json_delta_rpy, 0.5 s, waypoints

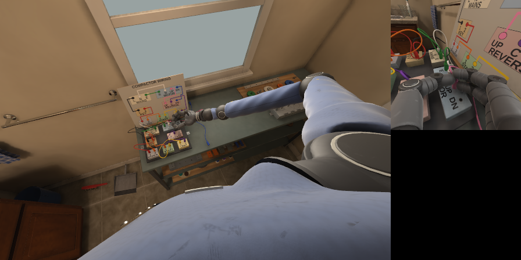R 708 -65 925, 39 83 -40, 91 -42 1, 0, tips 0 -13 160, 15 2 158, -15 12 162. Base. Head -19 58. Camera 118 -29 1734, 50 -17 -85, -33 -94 0

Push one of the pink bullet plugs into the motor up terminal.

{"arm": {"position": {"x": -0.2, "y": -0.2, "z": -2.4}, "rotation": {"roll": -0.5, "pitch": 0.7, "yaw": -0.1}, "grip": 0.18, "thumb": {"thumb_x": 0.0, "thumb_y": -14.2, "thumb_z": -0.4}, "index": {"index_x": 0.0, "index_y": 23.5, "index_z": 1.9}, "middle": {"middle_x": 0.0, "middle_y": 12.9, "middle_z": -2.5}}, "base": {"forward": -0.1, "left": -0.1, "turn_left": 0.0}}
